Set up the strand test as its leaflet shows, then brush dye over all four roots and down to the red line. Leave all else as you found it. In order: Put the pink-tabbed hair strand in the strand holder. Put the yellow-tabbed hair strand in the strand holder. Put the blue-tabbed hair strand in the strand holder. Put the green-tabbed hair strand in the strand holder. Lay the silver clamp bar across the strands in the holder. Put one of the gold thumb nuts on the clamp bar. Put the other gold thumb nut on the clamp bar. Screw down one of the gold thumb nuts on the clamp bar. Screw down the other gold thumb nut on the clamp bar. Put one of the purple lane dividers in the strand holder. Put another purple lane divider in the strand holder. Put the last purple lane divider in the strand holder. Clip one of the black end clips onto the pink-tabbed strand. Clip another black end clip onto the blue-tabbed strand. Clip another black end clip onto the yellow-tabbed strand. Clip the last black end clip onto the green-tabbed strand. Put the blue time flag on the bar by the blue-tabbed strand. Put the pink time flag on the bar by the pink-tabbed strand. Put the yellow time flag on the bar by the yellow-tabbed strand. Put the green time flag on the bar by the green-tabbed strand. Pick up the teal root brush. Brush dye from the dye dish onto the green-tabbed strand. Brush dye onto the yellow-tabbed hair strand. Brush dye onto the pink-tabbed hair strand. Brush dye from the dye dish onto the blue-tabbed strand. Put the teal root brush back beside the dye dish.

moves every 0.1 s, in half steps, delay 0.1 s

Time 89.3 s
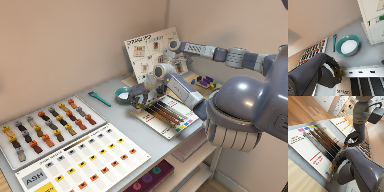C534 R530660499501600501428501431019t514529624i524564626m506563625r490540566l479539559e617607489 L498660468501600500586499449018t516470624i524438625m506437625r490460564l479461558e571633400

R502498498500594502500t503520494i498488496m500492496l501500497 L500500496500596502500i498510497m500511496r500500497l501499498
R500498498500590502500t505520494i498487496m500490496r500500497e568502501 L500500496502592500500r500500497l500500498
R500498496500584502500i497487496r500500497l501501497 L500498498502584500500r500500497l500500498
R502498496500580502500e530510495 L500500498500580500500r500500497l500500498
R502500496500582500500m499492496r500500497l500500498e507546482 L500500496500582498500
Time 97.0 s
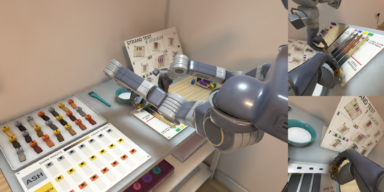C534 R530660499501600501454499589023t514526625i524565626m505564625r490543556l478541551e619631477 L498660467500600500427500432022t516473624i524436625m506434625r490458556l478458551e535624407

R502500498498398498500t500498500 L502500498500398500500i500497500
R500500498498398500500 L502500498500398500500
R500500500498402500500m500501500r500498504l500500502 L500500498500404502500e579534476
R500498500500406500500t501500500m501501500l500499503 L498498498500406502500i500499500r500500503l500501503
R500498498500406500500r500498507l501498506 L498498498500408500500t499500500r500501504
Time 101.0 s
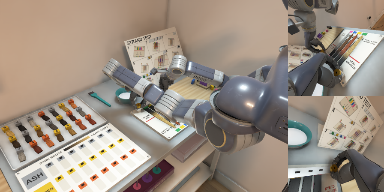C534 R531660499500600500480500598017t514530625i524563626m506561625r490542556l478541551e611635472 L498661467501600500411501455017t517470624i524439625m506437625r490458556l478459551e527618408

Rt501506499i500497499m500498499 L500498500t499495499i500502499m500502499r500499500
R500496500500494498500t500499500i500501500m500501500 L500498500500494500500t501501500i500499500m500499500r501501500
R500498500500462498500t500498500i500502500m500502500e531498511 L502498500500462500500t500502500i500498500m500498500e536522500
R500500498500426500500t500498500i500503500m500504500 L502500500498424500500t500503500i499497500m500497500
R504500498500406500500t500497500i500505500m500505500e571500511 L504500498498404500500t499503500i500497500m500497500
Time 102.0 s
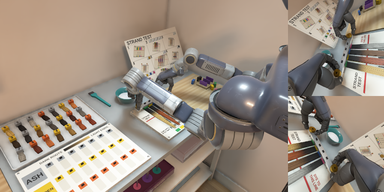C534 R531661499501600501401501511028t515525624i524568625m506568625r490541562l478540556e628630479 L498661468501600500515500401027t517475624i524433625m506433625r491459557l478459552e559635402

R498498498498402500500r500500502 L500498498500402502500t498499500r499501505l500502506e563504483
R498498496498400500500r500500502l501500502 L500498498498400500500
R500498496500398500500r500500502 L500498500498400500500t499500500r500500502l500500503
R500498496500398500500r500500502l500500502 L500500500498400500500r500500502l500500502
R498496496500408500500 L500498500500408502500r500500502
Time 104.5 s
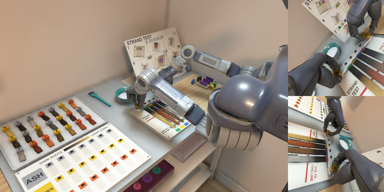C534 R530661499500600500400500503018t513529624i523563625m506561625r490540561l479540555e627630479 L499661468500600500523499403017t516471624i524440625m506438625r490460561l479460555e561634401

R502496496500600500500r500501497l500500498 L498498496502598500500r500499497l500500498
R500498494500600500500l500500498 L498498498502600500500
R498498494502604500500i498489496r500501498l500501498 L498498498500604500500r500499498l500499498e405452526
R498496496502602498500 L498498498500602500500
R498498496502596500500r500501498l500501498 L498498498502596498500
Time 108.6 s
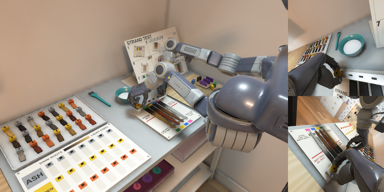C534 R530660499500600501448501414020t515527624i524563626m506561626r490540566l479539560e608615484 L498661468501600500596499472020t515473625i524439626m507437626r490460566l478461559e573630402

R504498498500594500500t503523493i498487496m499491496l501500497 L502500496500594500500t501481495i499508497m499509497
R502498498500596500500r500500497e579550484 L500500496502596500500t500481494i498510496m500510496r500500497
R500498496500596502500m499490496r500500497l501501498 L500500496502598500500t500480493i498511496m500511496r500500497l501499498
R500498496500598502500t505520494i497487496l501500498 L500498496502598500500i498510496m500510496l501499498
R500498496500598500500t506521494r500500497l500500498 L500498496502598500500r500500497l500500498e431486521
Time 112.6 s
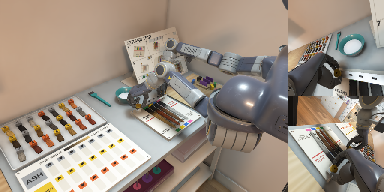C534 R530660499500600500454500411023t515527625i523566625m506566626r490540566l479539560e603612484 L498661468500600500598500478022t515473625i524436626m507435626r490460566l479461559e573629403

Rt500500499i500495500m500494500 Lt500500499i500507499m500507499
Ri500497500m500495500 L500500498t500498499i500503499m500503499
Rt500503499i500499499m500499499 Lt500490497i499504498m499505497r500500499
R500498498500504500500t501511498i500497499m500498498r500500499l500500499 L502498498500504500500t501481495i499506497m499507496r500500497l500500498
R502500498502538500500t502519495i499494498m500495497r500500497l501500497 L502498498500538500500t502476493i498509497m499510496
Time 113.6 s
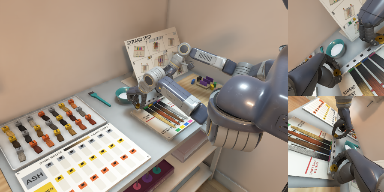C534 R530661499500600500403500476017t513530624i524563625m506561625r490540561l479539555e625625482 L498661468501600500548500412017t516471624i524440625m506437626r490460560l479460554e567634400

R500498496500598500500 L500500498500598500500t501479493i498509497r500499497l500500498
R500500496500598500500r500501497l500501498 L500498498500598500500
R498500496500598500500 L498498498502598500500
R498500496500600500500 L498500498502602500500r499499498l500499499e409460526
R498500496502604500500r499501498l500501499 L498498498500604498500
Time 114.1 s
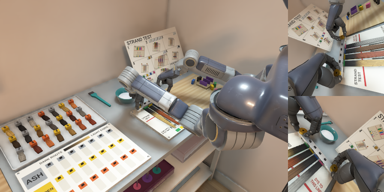C534 R531661499500600499423500564017t514530624i523563625m506561625r491541558l479540553e625635474 L499661468500600500457500410017t517471625i524440625m506438625r490459557l479460552e546628406

R498498496502600500500 L498498498500598498500
R498498496500592500500 L498498498502592500500t499479493m500509496r500499499l500499499
R498498496500562498500t505520493r500502499l500501499 L500498498502564500500
R498498498502526498500 L500498498
hold
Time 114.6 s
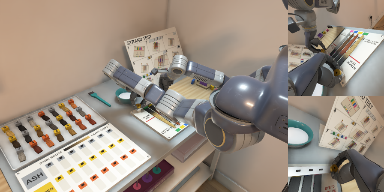C534 R531661499500600500480500598017t513530624i523563625m506561625r490543556l478542551e611636471 L498661467501600501411501455017t517471625i524439625m507438625r490458556l478458551e528617408

hold
Rt504513496i499493498m500495497 Lt498486496i499506498m499506498
R498496498500494500500t501503500i500498500m500499500 L500496498498494500500t500497499i500501499m500502499
R498498498500460500500t500499500i500501500m500501500e531498511 L500498500498462500500t500501500i500499500m500499500e534520500
R498498498500424500500t500498500i500502500m500502500 L500500500498426500500t500503500i500498500m500498500
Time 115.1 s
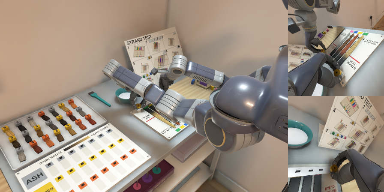C534 R531661499500600500467500595020t513528625i524564626m506562625r490543556l478542551e614636472 L498661468501600501417501445020t517472625i525438625m507436626r490458556l478458551e532620409

R500500498500404500500t500497500i500504500m500504500 L502498498498404500500t500503500i499497500m500497500
R500500498500396500500i500504500m500504500e559492515 L502500498498396500500t500504500i499494500m500496500r500500501l500500501e593550484
R500498498500398500500t499498500i500502500 L502500498500398500500t499503500r500500503l500502504
R500498500500402500500 L500500498500402502500t499501500i500497500r500501504l500501503
R500498500500402500500t501500500m500502500r500498504l500499503 L500498498498402500500t499499500r500502507l501502505e577522476
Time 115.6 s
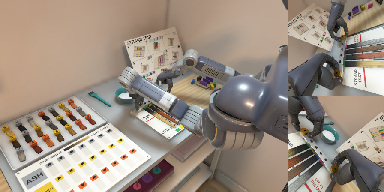C534 R530661499501600500404501529027t513525625i524568626m506567625r490543556l478542551e628633477 L498661468500600500497500400030t516477625i524432626m507432626r490458559l478460554e556633403

R500498500500404502500r500499504 L500498498498404500500t499498500r500500504l500500503
R500498498500402502500m501501500r500498507l501498506 L500500498498404500500r500500504l500500503
R500500496500400500500l500499503 L500500498500400500500r500500502l500500502e554492494
R498498496500400500500r500499505l500500503 L500498498500400500500r500501503
R498498496500400500500r500500502l500500502 L500498500498402500500
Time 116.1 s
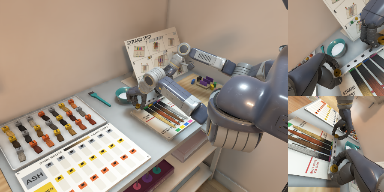C534 R530661499500600500421500439028t514525625i524568626m506568625r490540564l478540557e616621484 L498661468501600501579499439028t515475625i524432625m507432626r490459565l478460558e572633400

R500498496500408500500r500500502 L500498500498410502500l501500501
R500496496500444500500t501500500 L498496498498444502500
Rr500500501l501500501
L502498498500496500500
hold
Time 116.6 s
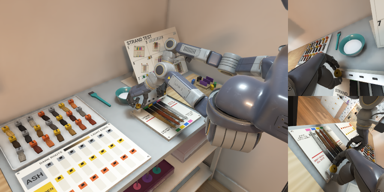C534 R530660499500600500454500411028t515525625i524568626m507568625r490540566l479540559e603612484 L498661468500600501598500479028t515475625i524432625m507432626r490460566l479460559e573629403

Rl500499501
Rt500505500i500495500m500495500 Lt500495500i500504500m499506500
R502500498t500506500 Lt500494500i500505500
Rt500506500i500494500m500494500 L500496496t500494500i500505500m500506500
Rt500500499i500499500m500494500 L500498496t500500499i500506500m500502499
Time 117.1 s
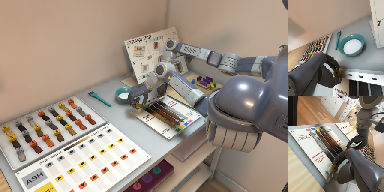C534 R530660499500600500454500411021t515528625i524564626m507564626r490540566l478539560e603612484 L498661468500600500598500479021t515472625i524436625m506436626r490460566l479460559e573629403

R500500498t500503499i500498499m500499499 Li500505500
Rt501511497i499495498m500497498r500500499l500500499 L500500498i500506500
R502500498500506502500t502518495i499491497m499494496r500500497l501500497 L502500498500508500500t500490498i499502499m500505498r500500499
R502500498502540502500t502520494i499490497m499492497e548524506 L502500498500542500500t501482496i498505498m500508498r500500497l500500498
R502500498502578500500r500500497l501501497 L502500496500578500500i498505497m500508497
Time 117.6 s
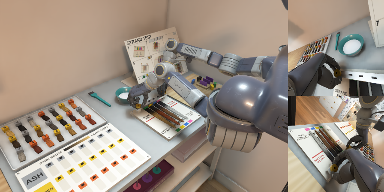C534 R530661499500600501443500418017t514530624i524564625m506562625r490540563l479539557e608615484 L498661468501600500594499465018t516471624i524439626m506437625r490460565l479460559e573630402

R502498498500594500500t503520494i498489497m500492497r500500497l501501497 L502498496500594500500t501483495i499507497r500500497l501500497e486518491
R500498498498598500500 L500498496500596500500t500483495i499508497m499510496r500500497
R500500496500598500500r500500497l500500498 L500498498502598500500t500481494i499509497m499511496r500500497l501500498
R500500496500600502500l500500498e538556462 L500498498502602500500t500480494i498510497r500500497l500500498
R500500496500602502500i498489496r500501497l500500498 L500498496502602500500r500500497l500500498
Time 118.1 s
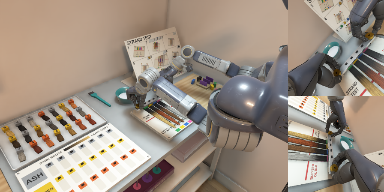C534 R531661499500600500400500497017t514530624i524563625m506562625r490540559l479540554e627630479 L499661468500600499528499404017t516470624i524439625m506437626r490460561l479460555e563634402

R500500498500602500500 L498498498502602500500l500500498e419474530
R500500498500602500500t505520493r500501498l500501498 L498498498502604500500r500499497l500499498
R500498498500604500500 L498498498500606498500
R500498498500604498500 L498498498500604498500
R498498498500598498500r499501499l500501499 L498498498502596500500t499479493r499499499l500499499e411442516
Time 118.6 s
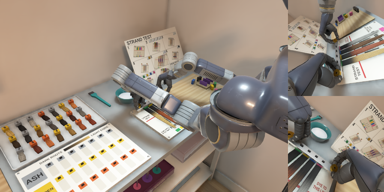C534 R531661499500600500442500581017t514530624i525563625m506562625r491541557l479541551e620638471 L499661468500600500435500424017t517471625i524440625m506438626r491459557l479459552e539625408

R500498498500586500500 L498498498502584500500
R500498498500552500500 L498498498500552500500
R498498498502518498500 Lt497479493r500498499
hold
R500498500500500498500
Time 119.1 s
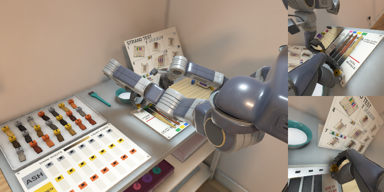C534 R531661499499600501480499598017t514530624i524563625m506562625r490542556l478542551e611637470 L498661467501600500410501455017t517471624i524439625m506438626r490457556l478458551e528617409

Rt504516496i498492498m500494498r500501500 Lt498484495i499507497m500507497
Rt501505499i499497499m500498499 L500496500t499495499i500502499m500503499
R500496500500492498500t500499500i500501500m500501500r500499500 L500496500500494500500t500501500i500499500m500499500r500501500
R500498500500460498500t500498500i500502500m500502500r500499500 L500498500500460500500t500502500i500498500m500498500
R500500498500426500500t500498500i500504500m500504500e557502511 L500498500498424500500t500503500i499497500m500497500
R502500498498406500500t500498500i500504500m500504500 L504500498498406500500t500504500i499497500m500496500
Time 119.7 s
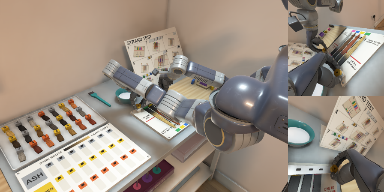C534 R530661499500600501460499591022t514527625i524564625m506563625r490542556l478542551e618637471 L498661468501600501422501438022t517473625i524436626m506435626r490458556l478458551e536623408

R502500498500396498500i500502500 L504500498498398500500t499503500i499495500m500496500r500501504l500501501e593546486
R500500498500396500500t500499499 L500500498498396500500i500496500r500501503l500502505
R500498500500398500500m500501500r500499502l500500502 L498498498498398500500t498499500i500498500m500499499r500501507l500501504
R500498500500398500500t501500500i500501500m500501500r500499506l500499503 L498498498498398500500l500501503e581522476
R500498498498398500500m500501500r500499505l501498506 L500498498500398500500l500500502
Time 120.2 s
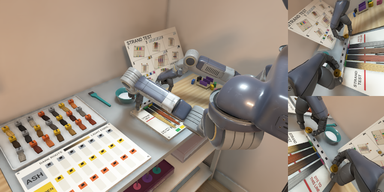C534 R531661499501600501402500519027t514525624i524567625m506567625r490541557l478542552e627632477 L498661468501600500508500400029t516476625i524432626m506431626r490459561l478460555e561633402

R500498496498398500500m500501500l500499503 L500500498500400502500r500500502
R498498496498400502500t501500500r500500502l501498503 L500500498498402502500r500500502l501500502
R498498496500402502500r500500502l501499503 L500498498498404500500e538478506
R498498496500402500500r500500502l501499503 L500498500498404500500r500500502l500500502
R500498498500412500500r500500502 L500498500498412500500
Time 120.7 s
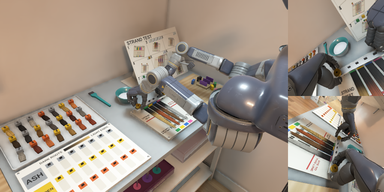C534 R530661499500600500428500430028t515525624i524568625m506568625r490540563l479539557e610617484 L498661468501600501586499448028t515475625i523432626m506431625r490459565l479460558e573631401

R500496496500448500500r500500502l500500501 L498496500500448502500l500500501
Rr500500502l500500501
Ll501501501
hold
hold
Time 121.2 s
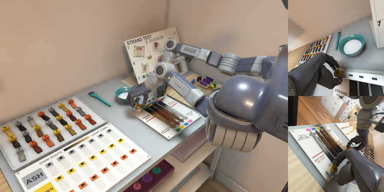C534 R530661499500600500454500411028t515525624i524568625m506568625r490540566l479539559e603613484 L498661468500600501598500478028t515475625i523432626m506431625r490459566l479461560e573629403

Lt500498500i500501500
Rt500505500i499496500m500496500 L500498498t500494500i500506500m500505500
Lt500494500
Ri500496500m500495500 Lt500499500i500506500m500505500
Rt500499500i500496500m500495500 L500500496t500500499i500506500m500505500
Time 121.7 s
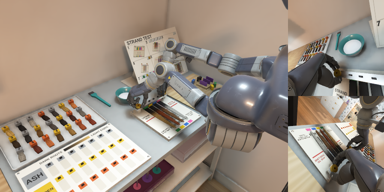C534 R530661499500600500454500411022t515528624i523565625m506565625r490540566l479539559e603613484 L498661468500600500598500478021t515472625i524437626m506435625r490459566l479461560e573628403

Ri500501500m500495500 Li500506500m501500500
R500500498502506500500t501505498i499498499m500499499 L500500496500506500500t500492498i500502499m500501499r500500499l500500499
R502500500502542500500t501515496i499495498m500497498r500500498l500501498 L502500498500540500500t501483496i499504498m500504498r500500497l500500498
R502498498500578500500t501516496i499493498m499496497r500500497l501500497e582550500 L504500498500578500500t501483496i499505498m500506498l501500497
R502498498500594502500t502513497l501500497 L502498496500594500500i499506498r500500497
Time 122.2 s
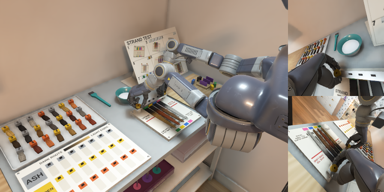C534 R530661499501600501436501424019t514530624i524565625m507563625r490540565l479539558e613619484 L498661468501600500591499458018t515471624i524439626m506437625r490460565l479461559e573631401

R502498496500596502500t503514496i499492498m499493497r500500497l501501497 L500498496500598500500t501484495i499508497m500507497r500500497l501499497e470510501
R500498496500596500500t504516495i499491497m500492497r500500497l501500497 L498498496502598500500t501483495m499508497r500500497
R500498498500598500500t504518495i499490497l500500498 L498498496502596500500t501481494i498509497m499509496r500500497l500500498
R500498496500598502500r500500497l500500498 L500498498502598500500t501479493i498510496m499509496r500500497l500500498
R500498496500596502500l500500498 L500498498502598500500t500479493l500500498e421476528
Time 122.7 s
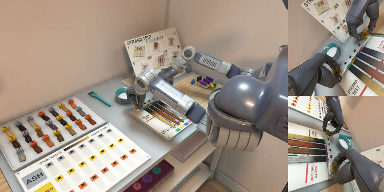C534 R531661499500600500400500506017t514531624i524564625m506562624r490540560l479539554e628632477 L499661468500600499521499402017t516470624i524439625m506437625r490460560l479461555e560633403

R498498496500598500500r500501497l500501498 L498498498502598500500r500499497l500499498
R498498496500602498500e461514486 L498498498502602500500i498509497l500499498
R498498498500604500500 L498498498502604500500
R498498498500598500500r500501499l500501499 L498496498500598500500r499499499l500499499
R500498498500590500500e428490495 L498496500500590500500
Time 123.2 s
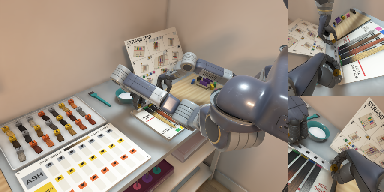C534 R531661499499600500447500585017t513530624i524563625m506562625r490541557l479540552e618637472 L499661467500600500432500427017t517470624i524439625m506437625r491459557l479460552e536622408

R500496498502560498500 L500498500500560498500
R498496498502524498500t505519494r499501499l500501499 Lt498479494r500499499l500499499
L500496500
R500496500
Rt505516495i498492498m500494497r500501500 Lt498483494i498509497m500507497
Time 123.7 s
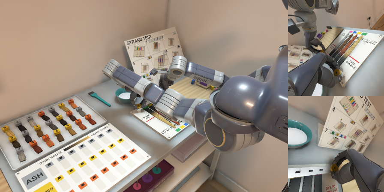C534 R531661499499600500480500598017t513530624i524564625m506562625r490542556l478542551e612635472 L498661467501600500411501455017t517470625i524439625m506437625r490458556l478458551e528617409

Rt502507498i499497499m500497499 Lt499493498i499504499m500503499
R498494500500496498500t499500500i500501500m500501500r500499500 L500496500500498502500t500501500i500499500m500499500
R498496500500466498500t499498500i500502500m500502500r500499500 L502496500500468502500t500502500i500498500m500498500e532516505
R500498500500430500500t500498500i500503500m500503500 L502498500500430500500t500503500i500497500m500497500
R502500500500410500500t501498500m500503500 L504500500498408500500t500504500i500497500m500496500
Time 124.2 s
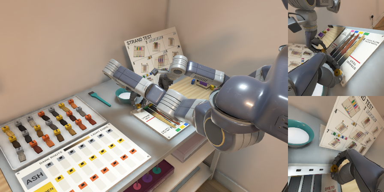C534 R530661499500600500462500593022t513527625i524565625m506564625r490542556l478542550e618636472 L498661468500600501420501440022t517473625i524436626m506435625r490457556l478458551e536622409

R502500498500398498500e563492515 L504500500498398500500i500497500m500498500
R502500498500396500500t500500499 L500500498500398500500
R500500500500400500500 L498500498500400500500e585532480
R500500498500400500500m500501500r500499502l500499501 L500498498498402500500t499500500i500499500r500501502l500502504
R500500498500402500500t501499500m500502500r500499506l501498505 L500498498498404500500t499499500r500502506l500501503
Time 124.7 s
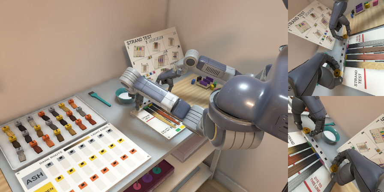C534 R531661499501600501403500524026t514526624i524567625m506566625r490542556l478542550e628631478 L498661468501600500503500400028t517476625i524433626m506432625r490457556l478458551e560633403

R498498498498402500500i500501500r500499505l501497505 L500498498500404500500t498499499m500499500r500501505l501502506e565504481
R498498496498402500500l501499506 L500500498500404500500r500501503l500501503
R500498496500402502500r500500502l500499504 L500498498498404500500r500500502l500500503
R500498496500402500500r500500502l500500503 L500498500498404500500m501500500r500500502l500500502
R500498496500404500500r500500502 L500498500498404502500r500500502
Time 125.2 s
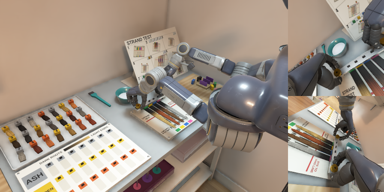C534 R531661499500600500423500436028t514525624i524568625m506568625r490540562l479539558e613618484 L498661468501600500582499442028t515475624i524432626m506432625r490459562l478460557e573631401

R498496496500434502500r500500502l500500501 L498498498498432502500r500500502l501500502
R500498498500474500500r500500502 L500496498500472502500r500500502
Rr500500502 Lr500500502l500500501
R502498496502500500500 L502498498l500501501
hold
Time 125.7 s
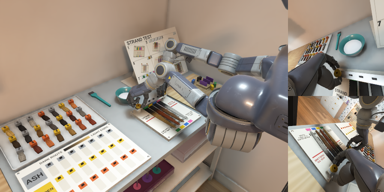C534 R530661499500600500454500411028t514525624i524568625m506568625r490540565l478539559e603612484 L498661468500600501598500479028t515475624i524432626m507432625r490459565l478460559e573628403

R500500498
Ri500499500m500499500 Li500503499m500501500
Rt501503500i500496500m500496500 Lt500496500i500506499m500505500
R502496496 Li500506500
Ri500496500m500496500 Lm500505500
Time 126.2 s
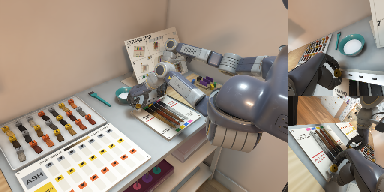C534 R530661499500600500454500411024t515527624i524566625m506566625r490540566l478539559e604612484 L498661468500600500598500479023t515474624i524436625m507434625r490459566l478461560e573628403

R500500498t500503500i500496500m500496500 Lt500502500i500504500m500505500
R500500498t500498500i500501500m500496500 Li500506500m499500500
Rt500499500i500499500m500501500 Lt500495499i499502499m499502499
R502500498500532500500t501508499i499495499m500498499r500500499l501500499e536518504 L502500498500528498500t501487497i498505498m499505497r500500498l501499498e504504498
R502500498500576500500t501515496i499492498m500494497r500500497l501501497 L504500496500564498500t501482496i498507497m500508497r500500497
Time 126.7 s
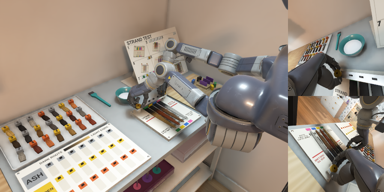C534 R530661499500600500451500413022t515527624i524565626m506563625r490540566l478539559e607614484 L498661468500600500597500475020t515473624i524440626m506437625r490459566l478461560e574629403

R504498498500600500500t502519495i498490497m499492497 L504498496500582500500t501486497m500506498l501500497
R502498498500608500500r500500497e587556482 L502498496500586502500t500485496i499509497m500507497r500500497l500500497
R502498496500606500500t504517495i498489497m499490497r500500497l500500498 L500500496502586500500t500484495i498510496m500509496r500500497
R500498496500604502500l500500498e538556462 L500500496502586500500t500483494m500510496l500500498
R500498498500602502500m500491496r500500497l500501498 L500498496502586500500r500500497l501499498
